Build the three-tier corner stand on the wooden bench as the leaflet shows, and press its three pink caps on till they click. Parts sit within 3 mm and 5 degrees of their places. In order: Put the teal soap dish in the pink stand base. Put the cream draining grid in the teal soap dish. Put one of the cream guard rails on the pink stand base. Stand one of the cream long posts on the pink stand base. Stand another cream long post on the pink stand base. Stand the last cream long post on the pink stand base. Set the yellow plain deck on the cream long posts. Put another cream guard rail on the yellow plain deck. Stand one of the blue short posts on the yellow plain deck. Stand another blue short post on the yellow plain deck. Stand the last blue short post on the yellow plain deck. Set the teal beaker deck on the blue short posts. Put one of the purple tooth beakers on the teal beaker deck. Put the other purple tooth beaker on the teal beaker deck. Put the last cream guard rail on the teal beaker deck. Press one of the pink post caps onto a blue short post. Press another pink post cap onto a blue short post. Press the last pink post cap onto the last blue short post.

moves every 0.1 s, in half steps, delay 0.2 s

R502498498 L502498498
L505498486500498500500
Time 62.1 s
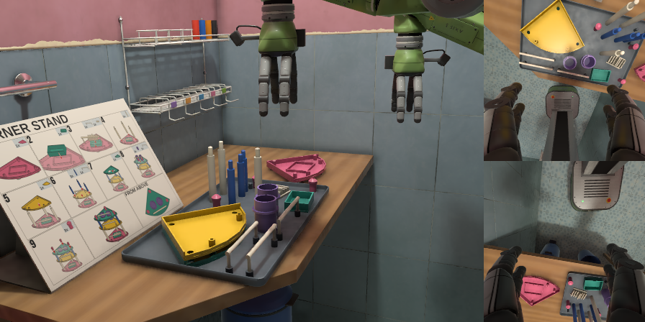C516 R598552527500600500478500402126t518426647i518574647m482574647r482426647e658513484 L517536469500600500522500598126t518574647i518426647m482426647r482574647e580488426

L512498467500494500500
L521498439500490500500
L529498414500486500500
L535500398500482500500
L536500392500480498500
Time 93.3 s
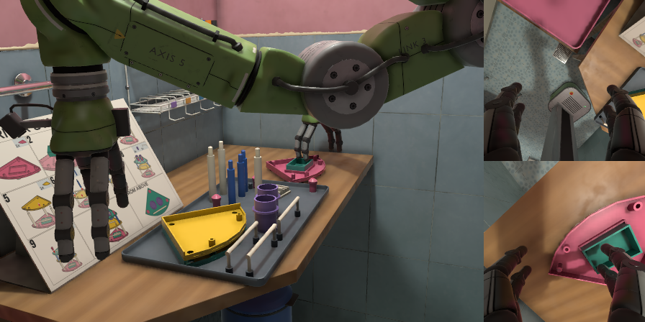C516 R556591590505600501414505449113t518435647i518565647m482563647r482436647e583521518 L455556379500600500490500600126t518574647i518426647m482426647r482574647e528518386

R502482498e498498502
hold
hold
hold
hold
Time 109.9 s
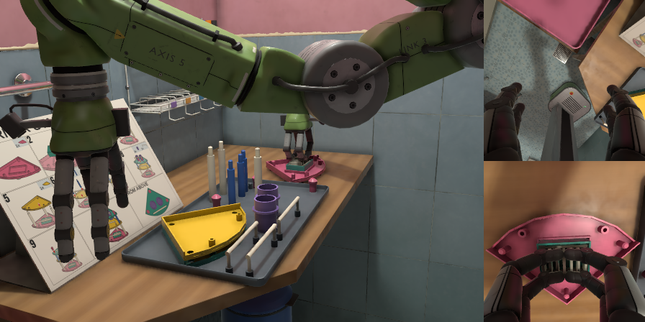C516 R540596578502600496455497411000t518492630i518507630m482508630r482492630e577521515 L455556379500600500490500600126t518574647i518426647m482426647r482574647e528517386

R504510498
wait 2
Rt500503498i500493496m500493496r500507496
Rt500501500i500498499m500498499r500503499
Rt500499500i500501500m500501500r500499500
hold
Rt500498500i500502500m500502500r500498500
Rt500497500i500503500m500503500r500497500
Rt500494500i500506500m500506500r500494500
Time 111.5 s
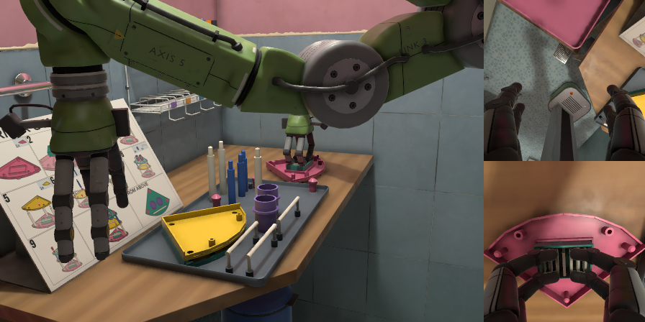C516 R540598578500600499455499411015t518484630i518515630m482515630r482485630e578524513 L455556379500600500490500600126t518574647i518426647m482426647r482574647e528517386

R503472476498506500500t500503499i500498499m500498499r500502499
R504474454496514502500t500506497i500494497m500493497r500507496e512518465
R504478430494520502500t500501499i500498499m500498499r500502499e521528449
R505478414494526504500t500502499i500496498m500496498r500504498
R507478401492530504500t500499502i500502502m500502502r500499502
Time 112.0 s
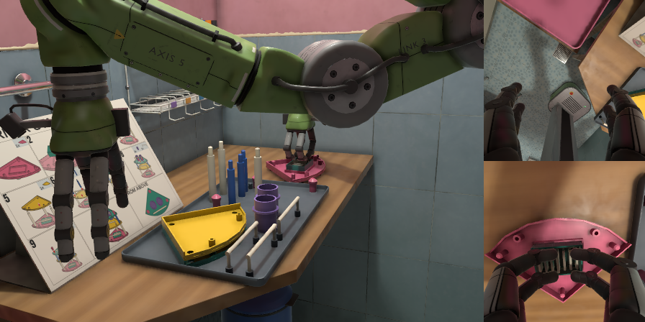C516 R540593573499600498450498413015t518485630i518515630m482515630r482484630e580526508 L455556379500600500490500600126t518574647i518426647m482426647r482574647e528517386

R508480393490532505500t500501500i500499500m500498500r500501500
R506480392490532507500t500499501i500502502m500502502r500498502
R502482392490532507500r500499501
R496484392492532506500
R492486390492534506500
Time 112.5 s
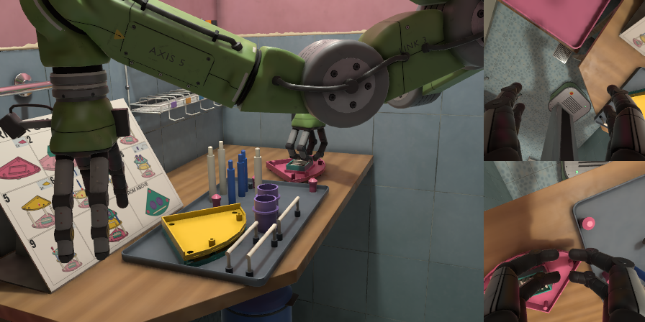C516 R542588549493600494430491429012t518486630i518514630m482513630r482486630e589532489 L455556379500600500490500600126t518574647i518426647m482426647r482574647e528517386

R486488391492534508500
R480490391492534508500
R474492391492534508500
R472494391492532508500
R468496396495532510500
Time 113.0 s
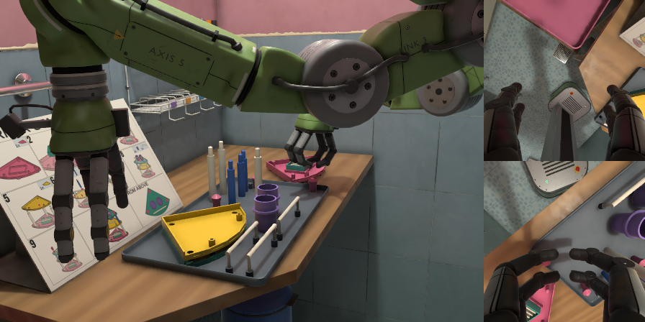C516 R538584521485599493413483453014t518485630i518515631m482515631r482485630e601532470 L455556379500600500490500600126t518574647i518426647m482426647r482574647e528517386

R464496396495534510500
R460498396495534510500
R458498396497534510500e536502492
R456500398499534510500e528504502
R454500398499532512500e517504509
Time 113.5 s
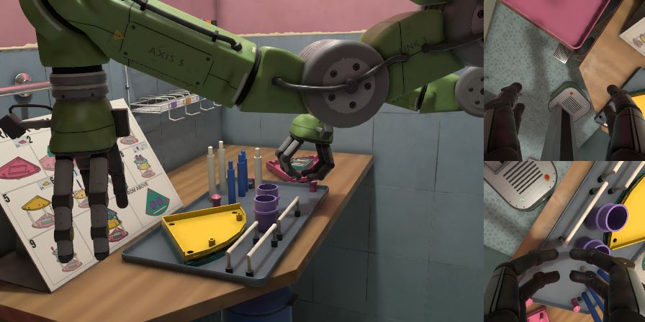C516 R529583494476597496405475481014t518485630i518515631m482515631r482485630e612531460 L455556379500600500490500600126t518574647i518426647m482426647r482574647e528517386

R454500398499532512500e503502514
R454500398499532510500e489502515
R452500398499534510500e473502513
R455500400499532510500e460504506
R459502406501530510500e456504496
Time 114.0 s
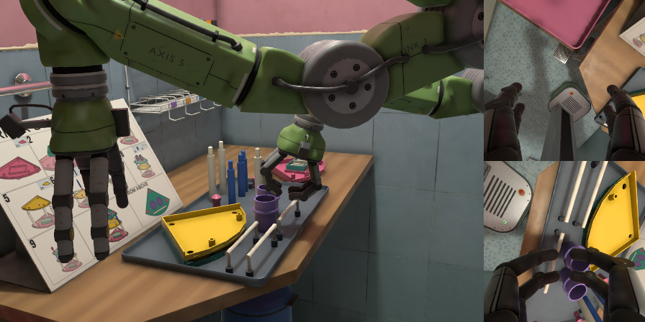C516 R518583468468595504406468509014t518485630i518515631m482515631r482485630e614532463 L455556379500600500490500600126t518574647i518426647m482426647r482574647e527517386

R463502416501526510500e453504490
R470504431500522508500
R477506447500516506500
R486512467500510504500
R495516484
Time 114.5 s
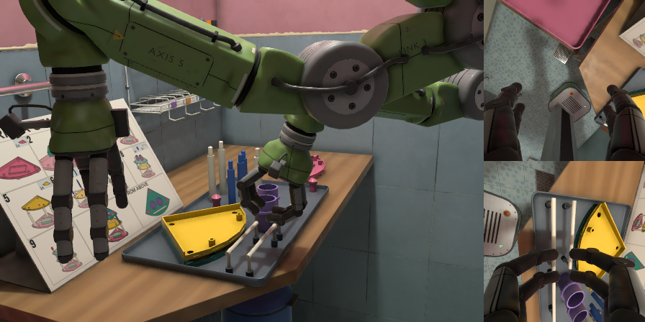C516 R507584446463592515414460532014t518485630i518515631m482515631r482485630e603532462 L455556379500600500490500600126t518574647i518426647m482426647r482574647e527518386

R500512496
R502504500498500500500
hold
hold
hold
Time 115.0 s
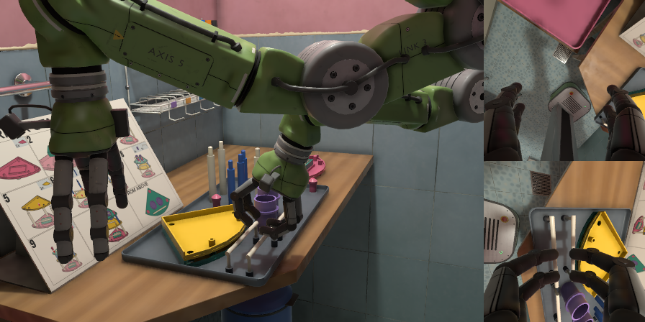C516 R504587441463591516416459536014t518485630i518515631m482515631r482485630e599533460 L455556379500600500490500600126t518574647i518426647m482426647r482574647e527518386

hold
R504500502
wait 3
R506504502t500497500i500503500m500503500r500497500
R508512502
R506520502i500503500r500497500
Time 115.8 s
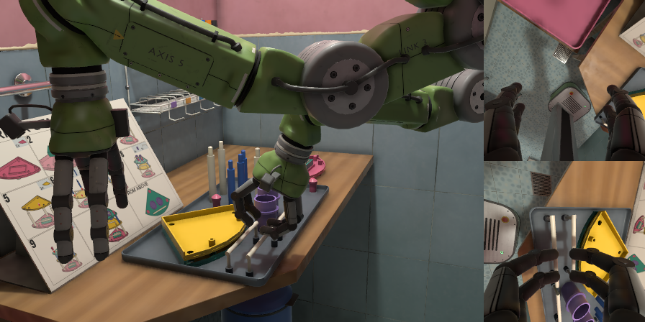C516 R505587442463591516416459536014t518485630i518515631m482515631r482485630e600533460 L455556379500600500490500600126t518574647i518426647m482426647r482574647e527518386

R504526500
R502526500
R502526500
R502520500
R504514500
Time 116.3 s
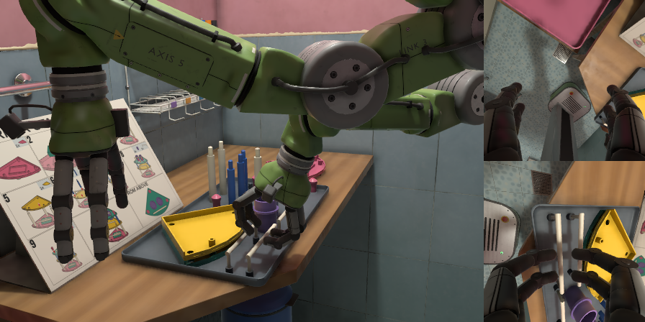C516 R506592442463591516416459536020t518482630i518518631m482518631r482482631e600534460 L455556379500600500490500600126t518574647i518426647m482426647r482574647e527518386

R504508500
hold
hold
hold
Rt500506500i500495500m500495500r500505500
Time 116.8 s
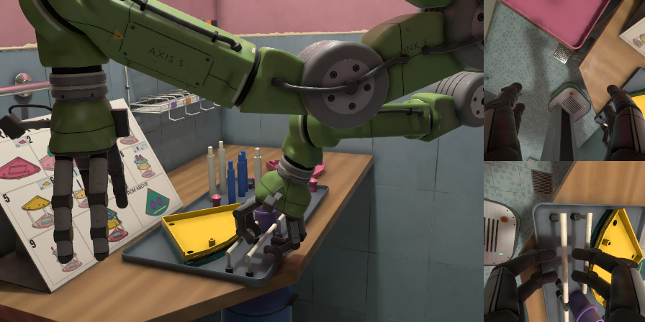C516 R506596442463591516416459536020t518482630i518518631m482518631r482482631e601535460 L455556379500600500490500600126t518574647i518426647m482426647r482574647e527518386

hold
Ri500495500m500495500r500505500
Rt500503500i500495500m500495500r500505500
Rt500503500i500495500m500495500r500505500
Ri500495500m500495500r500505500
Rt500498500i500499500m500499500r500502500
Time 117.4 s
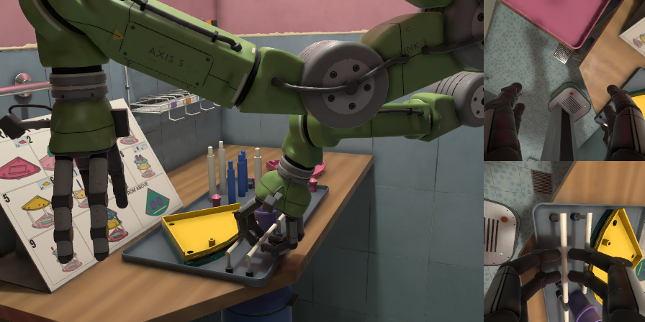C516 R506596442463591516416459536009t518488630i518513631m482512631r482487631e601535460 L455556379500600500490500600126t518574647i518426647m482426647r482574647e527518386

Rt500500499i500497498m500497498r500503498
Rt500503498i500494496m500494496r500506496
Rt500504498m500493496
R502496502
R502492502
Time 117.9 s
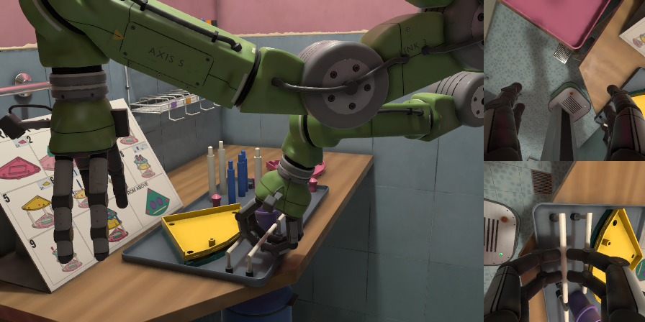C516 R506596442463591516416459536005t518489630i518510630m482510631r482490631e601535460 L455556379500600500490500600126t518574647i518426647m482426647r482574647e527518386

R502484500
R502474500
R502466500
R502462500
R502470500
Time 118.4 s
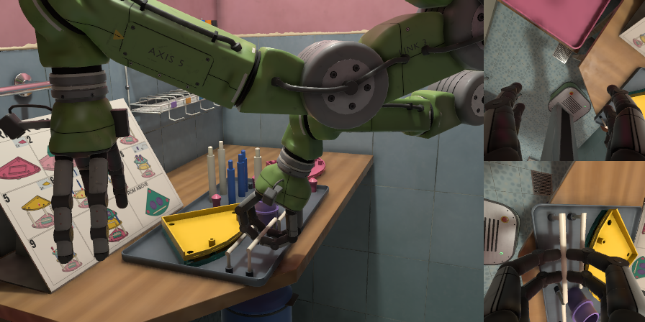C516 R506592442462591516416459536004t518489630i518509630m482510630r482490630e601534461 L455556379500600500490500600126t518574647i518426647m482426647r482574647e527518386

hold
R502496500502500500500
hold
hold
Rt500502499i500496498m500496498r500504498
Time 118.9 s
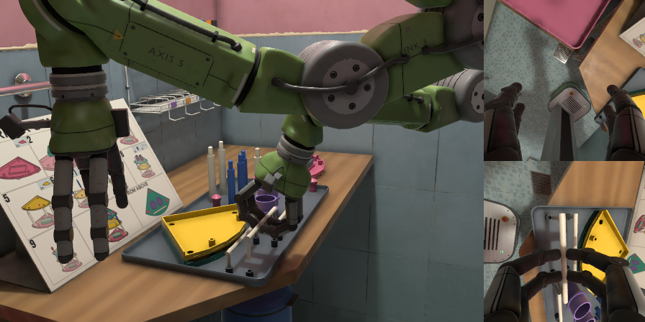C516 R506587442462591516416459536004t518489630i518509630m482510630r482490630e601533460 L455556379500600500490500600126t518574647i518426647m482426647r482574647e527518386

Rt500501499i500497498
Rm500497498r500503498
R502494502t500501499i500498499m500498499r500503499
R504484504
R507470510i500499500r500502499
R509454524
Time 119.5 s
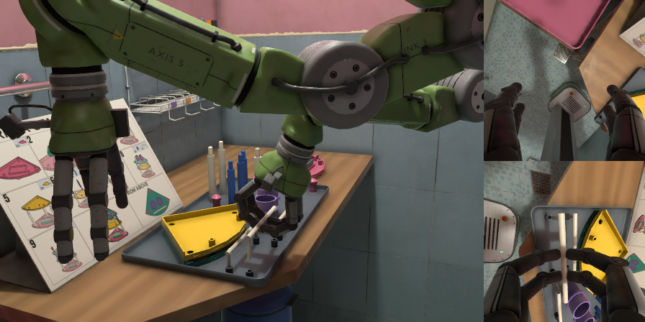C516 R505586442462591517416459536005t518489630i518509630m482510631r482490631e600533460 L455556379500600500490500600126t518574647i518426647m482426647r482574647e527518386

R516446543t500501500
R524446567
R531452584500502498500m500498499
R533458596
R535464600
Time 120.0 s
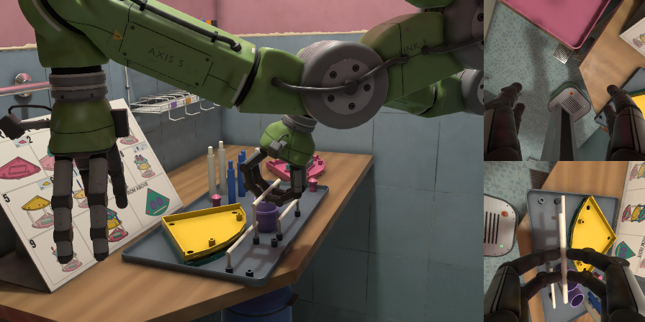C516 R509575453462591516416459536005t518489630i518510631m482510631r482489631e605530462 L455556379500600500490500600126t518574647i518426647m482426647r482574647e527518386

R536470602500502500500t500501499
R536474604
R536476606
R538478606502504498500
R538480604
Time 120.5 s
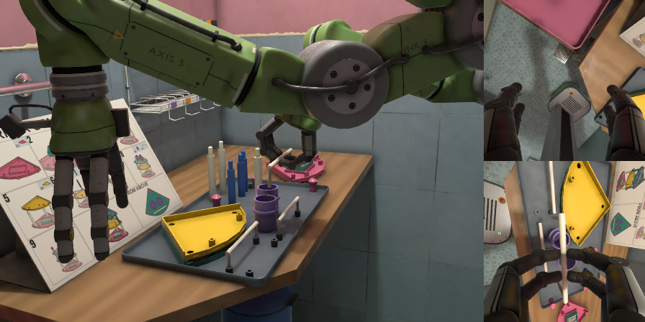C516 R517567476463592515416460537005t518489630i518510631m482510631r482489631e615528463 L455556379500600500490500600126t518574647i518426647m482426647r482574647e527518386

R536482606
R536486606
R538490606
R538494606502504500500
R538500606500504498500
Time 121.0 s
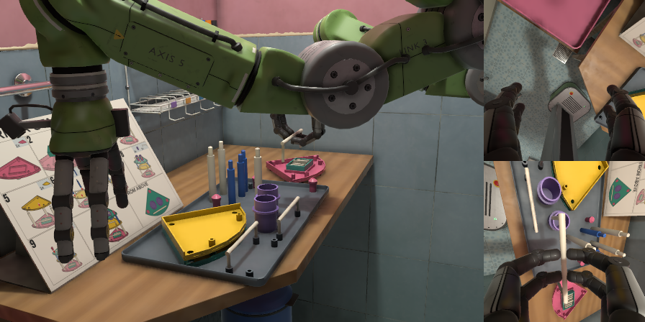C516 R526562503464592516417461538005t518489630i518510631m482510631r482489631e614527459 L455556379500600500490500600126t518574647i518426647m482426647r482574647e527518386

R536506606
R536514606
R536524604
R502498500500500500500
hold
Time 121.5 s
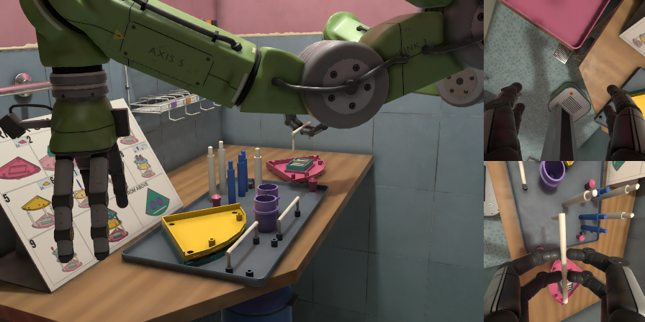C516 R534563529464592515417461539005t518489630i518510631m482510631r482489631e606527464 L455556379500600500490500600126t518574647i518426647m482426647r482574647e527518386

hold
hold
hold
R491500515
R479500527
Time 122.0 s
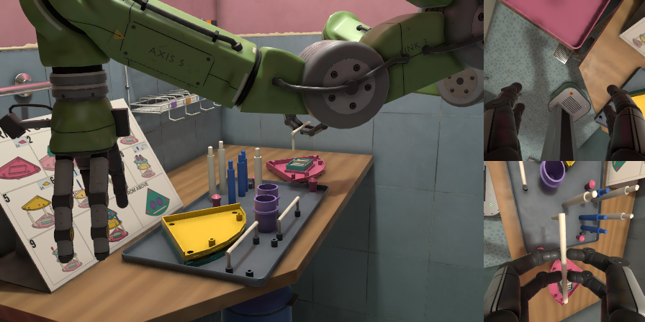C516 R534563529465592515416462539005t518489630i518510631m482510631r482489631e606527465 L455556379500600500490500600126t518574647i518426647m482426647r482574647e527518386

R469502548500502500500
R467506562
R480512575502502502500
R501518584502502502500
R527526591
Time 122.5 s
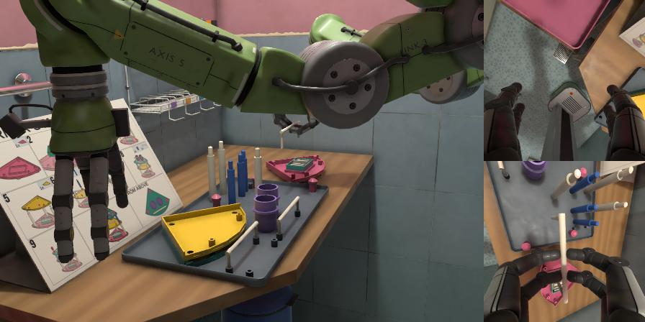C516 R528564540465593515417462540005t518489630i518510631m482510631r482489631e599527472 L455556379500600500490500600126t518574647i518426647m482426647r482574647e527518386

R549530591502502502500
R565534587502504502500
R572536580
R568542568
R561546555
